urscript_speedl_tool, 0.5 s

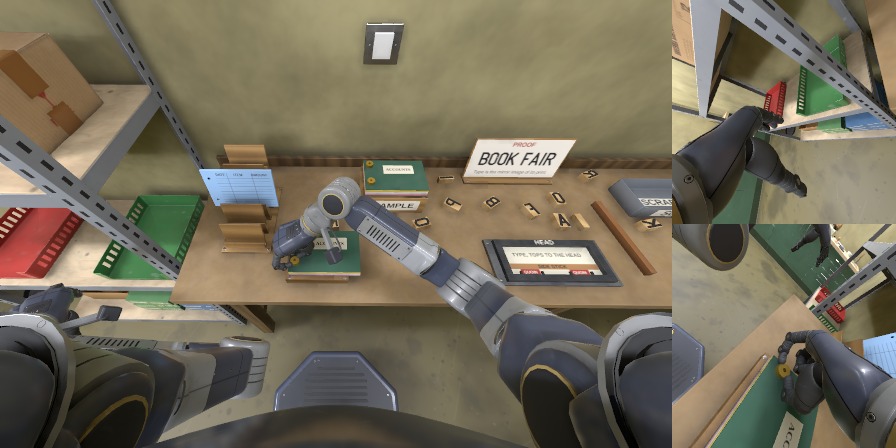R -102 571 271, 0 100 0, -99 0 -16, 3, tips 7 34 106, 27 60 109, 6 45 69, -10 42 62, -22 40 56. L -542 543 124, -34 94 -6, 51 13 -85, 96, tips 15 12 123, 21 -106 124, 4 -106 125, -13 -107 122, -28 -104 102. Base. Head 0 56. Camera 628, 0 83 56, 100 0 0

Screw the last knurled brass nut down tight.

speedl(in_tool([0.000, 0.000, 0.000, 0.00, 0.00, 0.00]), a=5) # right
rq_move(255) # right
set_thumb([0.012, -0.002, -0.002]) # right
set_index([-0.007, 0.003, 0.000]) # right
set_middle([0.000, 0.000, 0.000]) # right
set_ring([0.000, 0.000, 0.000]) # right
set_little([0.000, 0.000, 0.000]) # right
speedl(in_tool([0.000, 0.000, 0.000, 0.00, 0.00, 0.00]), a=5) # left
rq_move(0) # left
set_thumb([0.000, 0.000, 0.000]) # left
set_index([0.000, 0.000, 0.000]) # left
set_middle([0.000, 0.000, 0.000]) # left
set_ring([0.000, 0.000, 0.000]) # left
set_little([0.000, 0.000, 0.000]) # left
set_base([0.000, 0.000, 0.000])
set_head([0.00, 0.00])
